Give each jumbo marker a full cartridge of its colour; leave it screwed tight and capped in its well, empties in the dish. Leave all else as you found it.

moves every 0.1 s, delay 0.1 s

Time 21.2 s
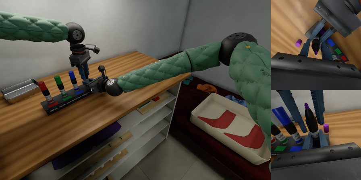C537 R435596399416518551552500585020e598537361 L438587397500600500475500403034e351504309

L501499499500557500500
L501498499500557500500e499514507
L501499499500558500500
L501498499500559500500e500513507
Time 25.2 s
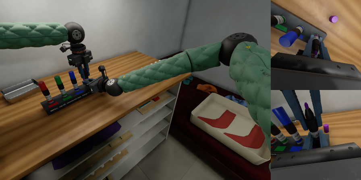C537 R435596399416517551552500585020e598538361 L438587397500600500526500597023e345521312

L501499499500443500500
L502498499500442500500e506493504
L502499499500443500500
L501499499500443500500e506493504
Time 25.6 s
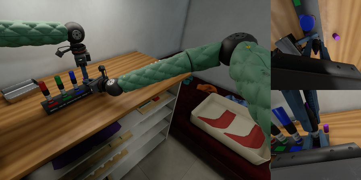C537 R435595399416517551552500585020e598538361 L438587397500600500445500583023e346517311

L501499499500443500500
L501499499500443500500e507492504
L501499499500442500500
L501499499500441500500e507492504
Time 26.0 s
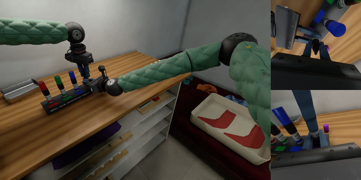C537 R435595399416518551552500585020e598537361 L438587397500600500401500516023e347513311

L501499500500441500500
L501499500500442500500e508491504
L501499499500443500500
L501499499500443500500e508490504
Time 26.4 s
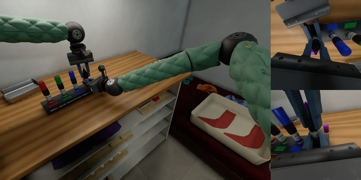C537 R435595399416518551552500585020e598537361 L438587397500600500423500437023e349508310

L501499499500442500500
L501499499500441500500e509489504
L501499499500442500500
L501499499500443500500e511488504
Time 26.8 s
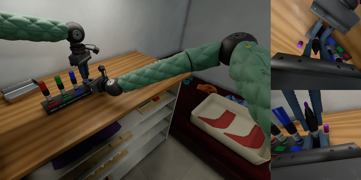C537 R435595399416518551552500585020e598537361 L438587397500600500497500400023e351503309

L501499499500452500500
L501499499500472500500
hold
L500499499500499500500
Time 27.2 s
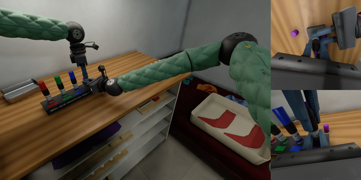C537 R435595399416518551552500585020e598537361 L438587397500600500541500409023e353499309

hold
L501499499500501500511
L501499499500503500500
L501499499500512500500
L501498499500533500500e500510507
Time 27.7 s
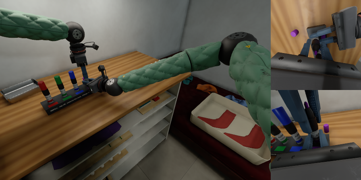C537 R435595399416518551552500585020e598537361 L438587397500600500538500407034e352500309

L501498499500550501500
L501498499500557501500e497517508
L501499499500557500500e497517507
L501498499500558500500
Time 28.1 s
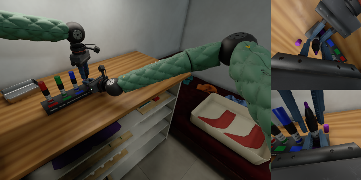C537 R435595399416518551552500585020e598537361 L438587397500600500479500402034e351504310

L501498499500558500500e498516507
L501498499500557500500
L501498499500557500500e499512506
L501499499500558500500
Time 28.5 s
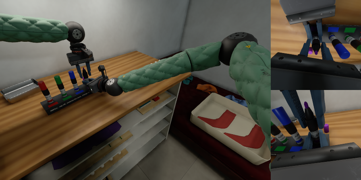C537 R435595399416518551552500585020e598537361 L438587397500600500413500450034e349509310

L501498499500559500500e500513507
L501499499500557500500
L501498499500558500500e500512506
L501499499500558500500
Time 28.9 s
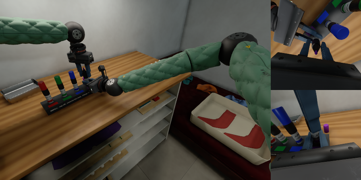C537 R435595399416518551552500585020e598537361 L439587397500600500405500532034e347514311

L501498499500558500500e501511506
L501499499500558500500
L501498499501558500500e501511506
L501498499501558500500
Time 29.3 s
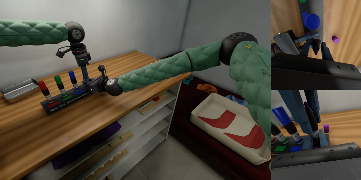C537 R435595399416518551552500585020e598537361 L439587397500600500471500596034e346519311

L501498499500558500500e501510506
L501499499500557501500
L501498499500558500500e502509506
L501499499500558500500
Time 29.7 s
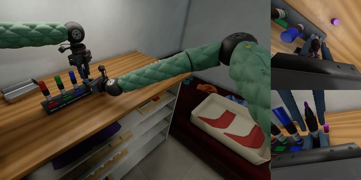C537 R435595399416518551552500585020e598537361 L439587397500600500552500586034e345523312

L500498499500558500500e501510505
L501499499500557500500
L501498499501557500500e502509505
L501498499501558500500
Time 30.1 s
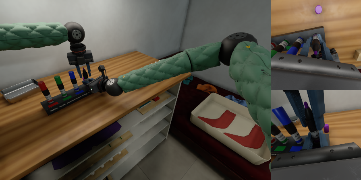C537 R435595399416518551552500585020e598537361 L439587397500600500596500529034e345525313

L501497499500559500500e502508505
L501499499500554500500
L501499499500535500500
hold
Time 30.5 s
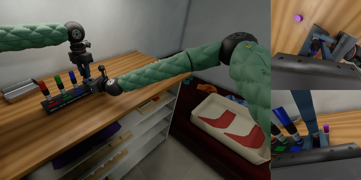C537 R435595399416518551552500585020e598537361 L439587397500600500582500443034e344528313

L501498499500502500500
hold
L501498499500499500466
L501498499500498500500
L501498499500493500500e503500504
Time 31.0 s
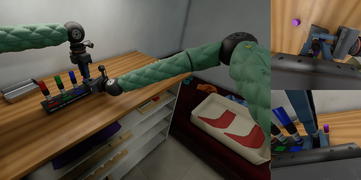C537 R435595399416518551552500585020e598537361 L439587397500600500580500440034e344528313

L501498499500474500500
L501498499500454500500e504495503
L501499499500444500500
L501498499500442501500e504494503
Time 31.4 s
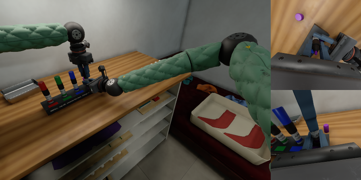C537 R435595399416518551552500585020e598537361 L439587397501600500598499482023e344526313

L501499499500443501500
L501498499500442500500e504495503
L501499499500443500500
L501498498500443500500e506493504
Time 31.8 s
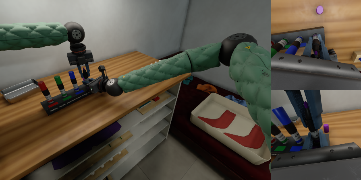C537 R435595399416517551552500585020e598537361 L438587397500600500579499562023e345523312

L501498498500443500500
L501498499499441500500e505495504
L501499499499443500500e506495505
L502498499500443500500
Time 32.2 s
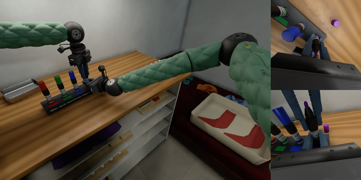C537 R435595399416518551552501585020e598537361 L438587397500600500507500600023e345520312

L502499499500442500500e506493504
L501499499499442500500
R500498499 L501498499499443500500e506493504
L501499499500442500500
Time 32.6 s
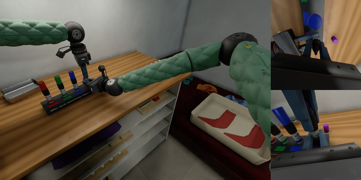C537 R435595399416518551552501585020e598537361 L438587397500600500439500579023e346517311

L501499499500441500500e506492503
L501499499500443499500
L501499499500442499500e507492504
L501499499500443500500
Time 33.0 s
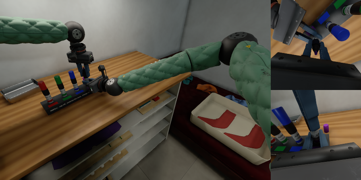C537 R435595399416518551552500585020e598537361 L438586397500600500400500496023e348511310

L501499499500441500500e508490504
L502499499500443500500
L501499499500443500500e508491504
L501499499500442500500
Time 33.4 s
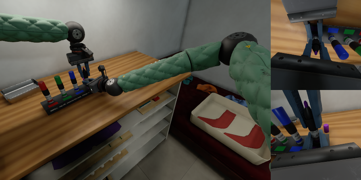C537 R435595399416518551552500585020e598537361 L438586397499600500436500423023e350506310

L501499499500441500500e508489503
L501499499500442500500
L501499499500443500500e510488503
L501499499501459500500
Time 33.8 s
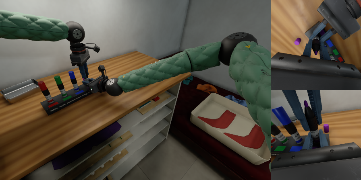C537 R435595399416518551552500585020e598537361 L438586397500600499506499400023e351502309

L501499499500481500500
hold
hold
L501499499501502500511
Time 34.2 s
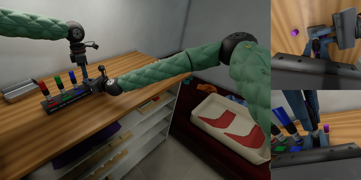C537 R435595399416518551552500585020e598537361 L438586397500600499542499409023e353499309

L501499499501507500500
L501499499500524500500
L501498499500542500500e498513507
L501498499500550500500
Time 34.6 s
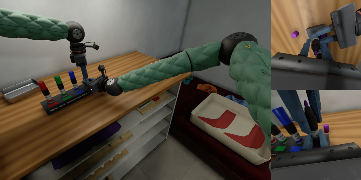C537 R435595399416518551552500585020e598537361 L438586397500600500518500402034e351502309

L501498499500551500500e498515508
L501499499500553500500
L501498499500552500500e499514507
L501498499500552500500
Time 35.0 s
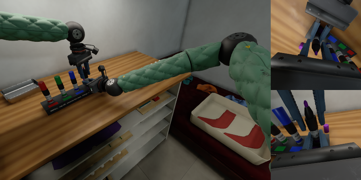C537 R435595399416518551552500585020e598537361 L439587397500600500446500416034e349507310

L501498499500552500500e500513507
L500499499500552500500
L501498499501551500500e500512506
L501499499500551500500
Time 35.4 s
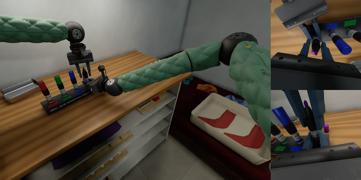C537 R435595399416518551552500585020e598537361 L438586397500600500405500467034e348511310

L501498499500548500500e501510507
L501498499500532500500
hold
hold
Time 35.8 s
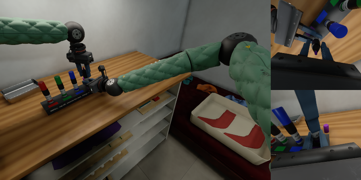C537 R435596399416518551552500585020e598537361 L439587397500600500405500531034e347514311

hold
L501499499500498500466
L501499499500493500500
L500498499500476501500
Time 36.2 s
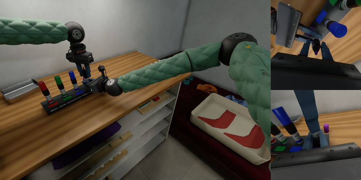C537 R435596399416517551552500585020e598538361 L438587397500600500404500527024e347514311

L501497499500458501500e506494504
L501497499500449500500
L501497499500448500500e507492503
L501497499500448500500
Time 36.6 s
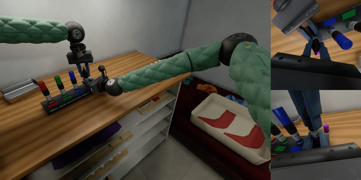C537 R435595399416518551552500585020e598537361 L438586397500600500408500461024e348510310

L501497498500447500500e508490504
L501497499500447500500
L501496499500448500500e509490504
L501496499500448500500e509490504
